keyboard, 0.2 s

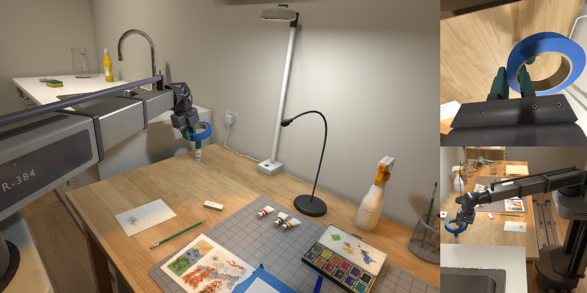R -104 369 946, 20 96 20, 68 -28 67, 21. Camera 502, 2 40 92, 100 -5 0

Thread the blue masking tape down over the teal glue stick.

> f20 x21
